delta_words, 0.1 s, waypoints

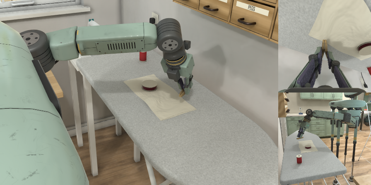R 155 478 891, 30 85 43, -86 4 51, 14. Camera 1429, 0 49 87, 100 -1 0

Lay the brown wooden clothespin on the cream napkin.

R left 65 down 30 away 20 tipleft 1 close 14
